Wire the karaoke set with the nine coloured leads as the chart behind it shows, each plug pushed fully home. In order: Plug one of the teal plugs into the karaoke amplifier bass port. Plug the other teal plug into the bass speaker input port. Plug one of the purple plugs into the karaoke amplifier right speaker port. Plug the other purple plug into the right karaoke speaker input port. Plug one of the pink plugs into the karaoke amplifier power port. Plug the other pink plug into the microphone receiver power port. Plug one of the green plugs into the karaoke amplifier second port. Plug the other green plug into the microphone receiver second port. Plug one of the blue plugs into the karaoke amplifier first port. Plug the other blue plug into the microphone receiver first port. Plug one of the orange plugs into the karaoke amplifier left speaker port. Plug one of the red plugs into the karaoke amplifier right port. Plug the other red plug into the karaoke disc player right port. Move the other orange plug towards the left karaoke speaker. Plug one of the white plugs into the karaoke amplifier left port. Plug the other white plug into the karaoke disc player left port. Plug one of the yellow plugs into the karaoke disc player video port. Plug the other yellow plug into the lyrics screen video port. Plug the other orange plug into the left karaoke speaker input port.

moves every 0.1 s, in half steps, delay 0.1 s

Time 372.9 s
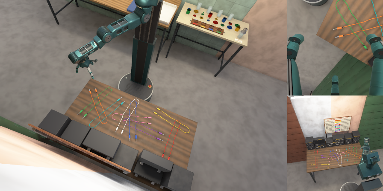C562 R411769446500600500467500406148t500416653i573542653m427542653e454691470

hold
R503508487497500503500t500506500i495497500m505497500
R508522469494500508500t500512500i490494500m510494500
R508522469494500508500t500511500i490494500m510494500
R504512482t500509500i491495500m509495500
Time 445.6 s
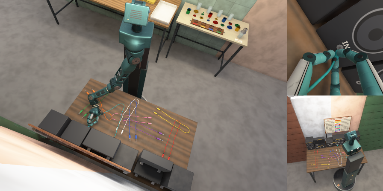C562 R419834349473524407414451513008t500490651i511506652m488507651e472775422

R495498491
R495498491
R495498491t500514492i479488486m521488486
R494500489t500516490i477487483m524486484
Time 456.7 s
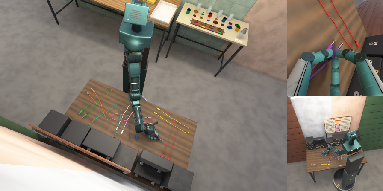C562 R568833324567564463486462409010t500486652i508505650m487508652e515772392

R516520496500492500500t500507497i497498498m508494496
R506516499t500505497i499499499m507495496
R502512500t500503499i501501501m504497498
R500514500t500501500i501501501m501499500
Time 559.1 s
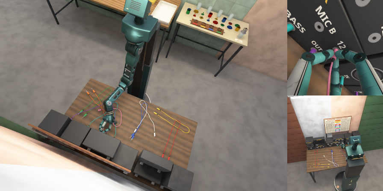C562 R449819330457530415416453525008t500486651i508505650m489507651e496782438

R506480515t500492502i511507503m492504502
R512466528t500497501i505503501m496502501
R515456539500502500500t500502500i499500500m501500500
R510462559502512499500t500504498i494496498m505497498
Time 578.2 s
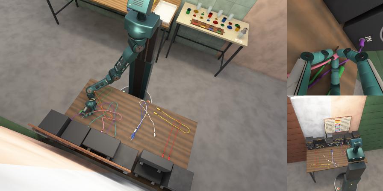C562 R402840374451556433414458528011t500486652i512507651m488507652e469771442

R500484500t500504499i495497498m505497497
R499476498t500504498i494496497m507496496
R500470500
R500470500t500504498m507496497
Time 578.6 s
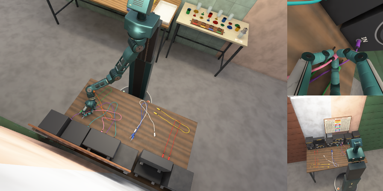C562 R402836373451556433414458528009t500488651i511506651m488507652e471772443

R500476500
hold
R500498500
hold
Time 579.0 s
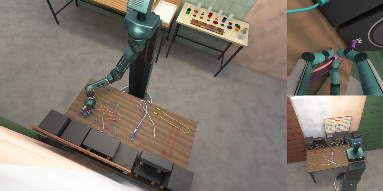C562 R403832373451556433414458528009t500488651i511506651m488507652e473773444

hold
R509478496498498501500t500508496i489494493m512493493
R524456490496494502500t500513493i482490489m518489488
R546442480495488502500t500513493i482489488m519489487
R565438469492482506500t500515492i479488486m522487485
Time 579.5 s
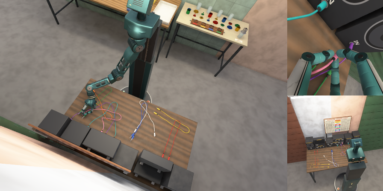C562 R406826372453555431413458526007t500489650i510506651m489506651e477776446

R577440462490478507500t500516491i477487484m524486483
R581446460489478505500t500518489i475486481m527485480
R580450458490478502500i475486481
R581454456488476503500
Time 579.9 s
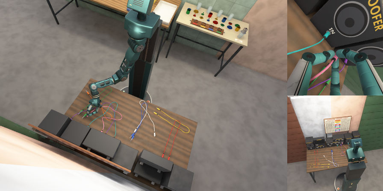C562 R421814365461549422412456517006t500490650i510506651m489506651e484779447

R579456452489476505500
R578458448489476505500
R577460442488476503500t500512493i481490487m521488486
R571464438487478501500
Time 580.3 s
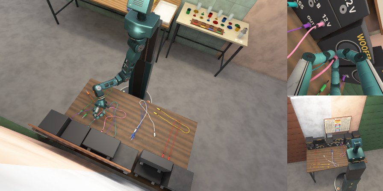C562 R441803353476540412411454504006t500490650i510506651m489506651e490780445

R553472436489480500500t500511494i482491488m520489487
R533482435494484501500m520489487
R512490447m520489487
R500498461498496501500i482491489m520489487
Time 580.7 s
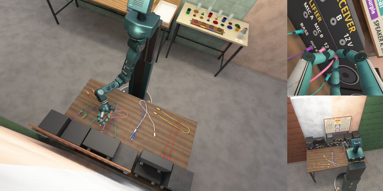C562 R451798340486535407412453496007t500490650i510506651m489506651e489778440

R497500479i482491489m520489487
Ri482491489m520489487
Ri481491488m520490487
Ri481491488m520490487
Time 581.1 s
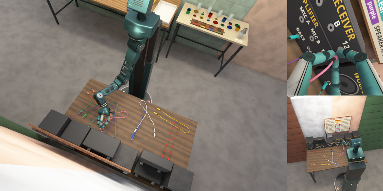C562 R451798335488534407412453494007t500490650i510506651m489506651e487777436

Ri481491488m520490487
Ri481491488m520490487
R499502498502504499500i481491488m520490487
R498502496502512499500i481491488m520490487
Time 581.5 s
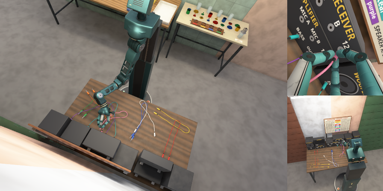C562 R451798335487534407412453495007t500490650i510506651m489506651e487777436

R500502496502516499500i481491488m520490487
R502502495502516499500i481491488m520490487
R500502496502514499500i481491488m520490487
Ri481491488m520490487
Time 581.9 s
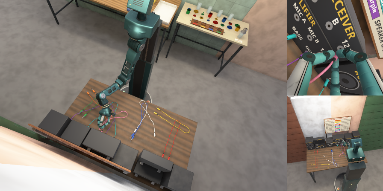C562 R450798334477536410411454505007t500490650i510506651m489506651e490778437

R500500500i481491488m520490487
Ri481492488m520490487
Rt500511494i481492488m520490487
R502500499498498501500i481492488m520490487
R501500497495496502500i481492488m520490487
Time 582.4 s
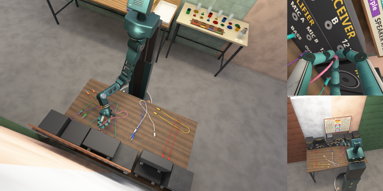C562 R450798334476536410411454505007t500490650i510506651m489506651e490778438

R498498495493496503500i481492488m520490487
R498498495i481492488m520490487
R497500493i481492488m520490487
R499500492i481492488m520490487
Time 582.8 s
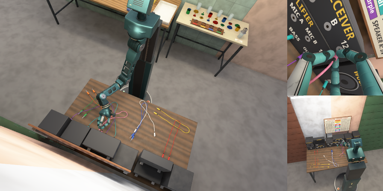C562 R450798333477532408412453505007t500490650i510506651m489506651e490778437

R498500490i481492488m520490487
R496500491i481492488m520490487
R497500493i481492488m520490487
R496500495t500513493i478491486m523489485
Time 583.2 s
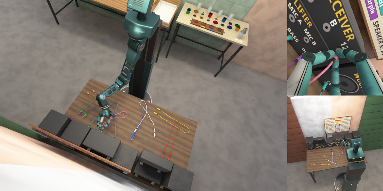C562 R450798331478532408412453505007t500490650i510506651m489506651e489777436

Rt500515491i476489484m526487482
Rt500517490i473488481m528486479
Ri474488481m528486479
R499502503i474488481m528486479
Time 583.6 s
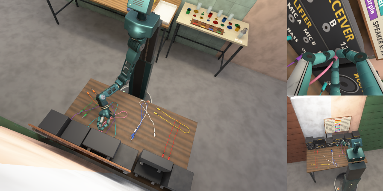C562 R450798331478532408412453505006t500490650i510506651m489506651e489777436

R503502512i473488481m528486479
R506502515i473488481m528486479
R505500511i473488481m528486479
Ri473489481m528486479
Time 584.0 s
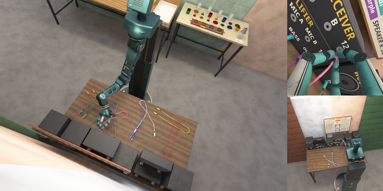C562 R450798333477533408412453505006t500490650i510506651m489506651e490778438

Ri473489481m528486479
Ri473489481m528486479
R498500496i473489481m528486479
R498502495i473489481m528486479
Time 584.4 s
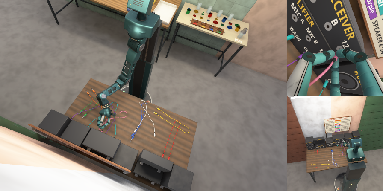C562 R450798333477533408412453505006t500490650i510506651m489506651e490778438

R496502495i473489481m528486479
R496500495i473489481m528486479
R497498493i473489481m528486479
R499500492i473489481m528487479
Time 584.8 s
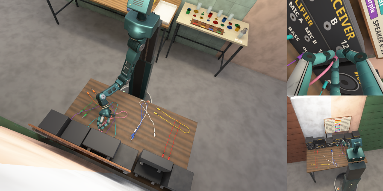C562 R450798332477533408412453505006t500490650i510506651m489506651e489777437

R496500491i473489481m528487479
R496500491i473489481m528487479
R493500490i473489481m528487479
Ri473489481m528487479
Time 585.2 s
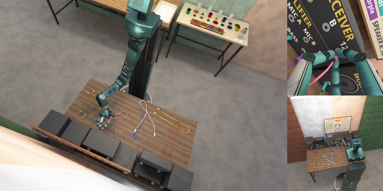C562 R450798331478532408412453505006t500490650i510506651m489506651e489777436

R495504493i473490481m528487479
Ri473490481m528487479
Ri473490481m528487479
Ri473490481m529487479
R498504501i473490482m529487479
R503504512i473490482m529487479
